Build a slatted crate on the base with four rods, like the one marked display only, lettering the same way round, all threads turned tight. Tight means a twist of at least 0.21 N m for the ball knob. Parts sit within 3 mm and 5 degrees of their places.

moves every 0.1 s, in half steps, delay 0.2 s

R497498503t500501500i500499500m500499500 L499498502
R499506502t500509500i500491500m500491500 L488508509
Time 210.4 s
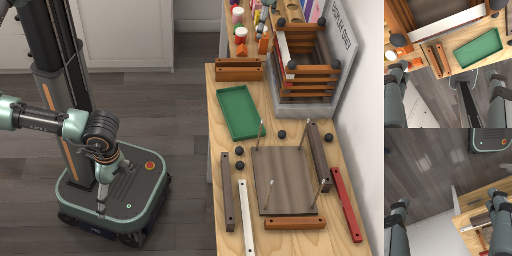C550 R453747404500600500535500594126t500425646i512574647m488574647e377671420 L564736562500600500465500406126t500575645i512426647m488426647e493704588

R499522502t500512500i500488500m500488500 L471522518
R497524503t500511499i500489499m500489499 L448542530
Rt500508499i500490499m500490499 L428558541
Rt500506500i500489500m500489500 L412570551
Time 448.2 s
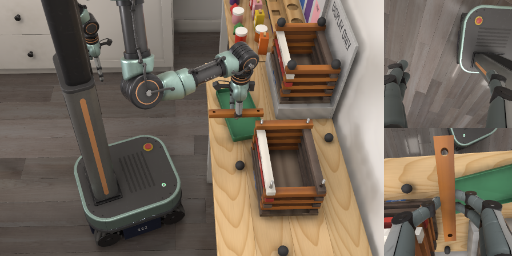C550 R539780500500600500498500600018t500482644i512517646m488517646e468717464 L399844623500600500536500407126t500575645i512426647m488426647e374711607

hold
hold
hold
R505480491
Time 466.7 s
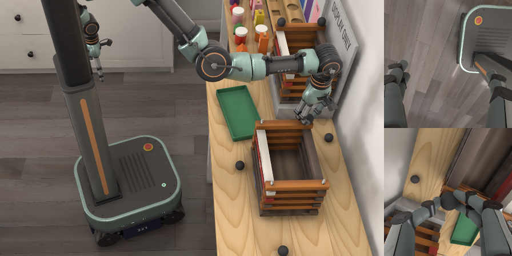C550 R594767483501600500408500460018t500482644i512516645m488518646e514704478 L400844622500600500536500407126t500575645i512426647m488426647e374711607

R499498502501500498500
hold
hold
R499498502500500500500t500520491i500484493m500483493
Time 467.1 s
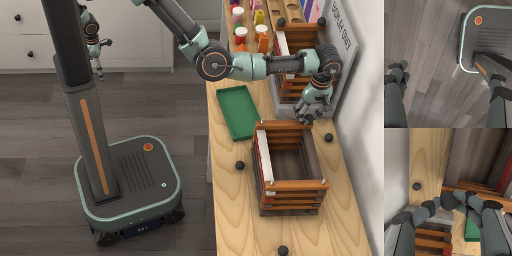C550 R594767483500600500404500473018t500482644i512516645m488518646e515704478 L400844622500600500536500407126t500575645i512426647m488426647e374711607

Rt500507497i500494498m500494498
Rt500499500i500501500m500501500
Rt500498500i500502500m500502500
Rt500497500i500503500m500503500
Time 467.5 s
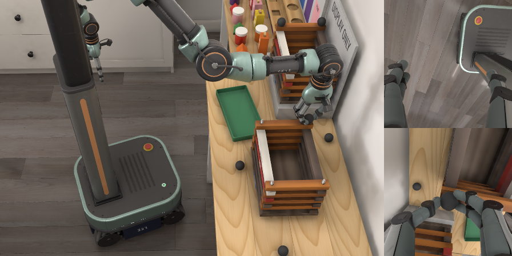C550 R594767483500600500404500473019t500481644i512517645m488519646e515704478 L400844622500600500536500407126t500575645i512426647m488426647e374711607

hold
Rt500498500i500502500
Rt500499500
R498498499500492500500
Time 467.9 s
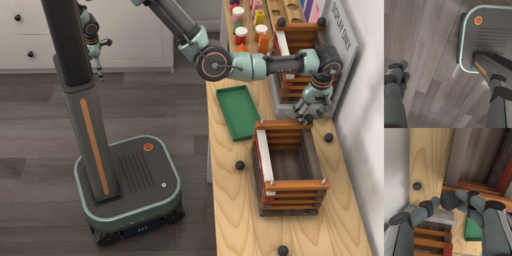C550 R594767483500600500404500473026t500478644i512521646m488522646e515704478 L400844622500600500536500407126t500575645i512426647m488426647e374711607

R496498500500452500500
R496496500500410500500i500501500
R496496500500386500500t500498500i500502500m500501500
R497496501500382500500t500498501i500502501m500502501
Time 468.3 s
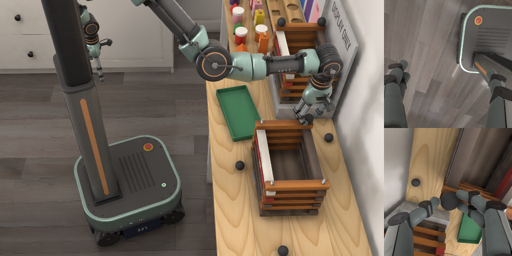C550 R594767483500600500412500453028t500477644i512522646m488522646e515704478 L400844622500600500536500407126t500575645i512426647m488426647e374711607

R497498501500380500500t500498501i500502501
R497498501500380500500
R496498500500382500500
R496498500500380500500
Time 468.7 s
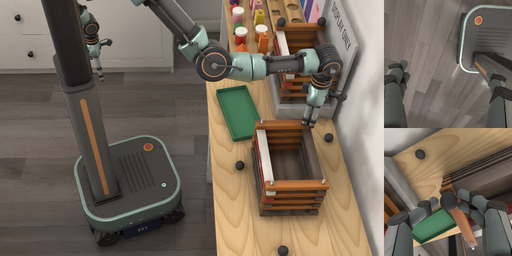C550 R594767483500600500476500403032t500475645i512524647m488524647e515704478 L400844622500600500536500407126t500575645i512426647m488426647e374711607

R496498500500378500500
R496498498501378498500
R496498498500382500500
R498496499500382500500
